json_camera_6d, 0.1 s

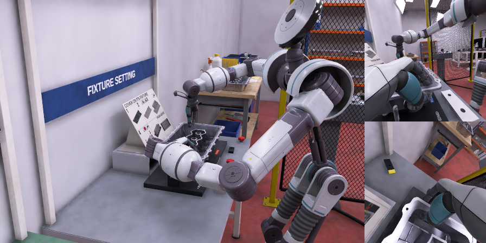R 52 19 2182, -7 100 1, 29 1 96, 7, tips 20 44 152, 33 74 153, 9 69 154. L 56 177 1678, 61 65 44, -23 69 -69, 15, tips 21 -38 153, 34 -75 154, 9 -72 154. Base. Camera 832, 1 -95 -30
{"right": {"position": [0.052, 0.019, 2.182], "rotation": [-0.956, -0.065, 0.286, 0.285, 0.014, 0.958], "gripper": 0.007, "thumb": [0.020, 0.044, 0.152], "index": [0.033, 0.074, 0.153], "middle": [0.009, 0.069, 0.154]}, "left": {"position": [0.056, 0.177, 1.678], "rotation": [0.755, -0.323, -0.571, -0.228, 0.687, -0.690], "gripper": 0.015, "thumb": [0.021, -0.038, 0.153], "index": [0.034, -0.075, 0.154], "middle": [0.009, -0.072, 0.154]}, "base": [0.000, 0.000, 0.000]}

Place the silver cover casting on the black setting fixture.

{"right": {"position": [0.053, 0.025, 2.185], "rotation": [-0.958, -0.060, 0.279, 0.279, 0.000, 0.960], "gripper": 0.000, "thumb": [0.018, 0.066, 0.144], "index": [0.031, 0.059, 0.148], "middle": [0.008, 0.061, 0.149]}, "left": {"position": [0.056, 0.184, 1.679], "rotation": [0.755, -0.327, -0.568, -0.230, 0.680, -0.696], "gripper": 0.000, "thumb": [0.027, -0.066, 0.143], "index": [0.032, -0.061, 0.149], "middle": [0.008, -0.062, 0.149]}, "base": [0.000, 0.000, 0.000]}
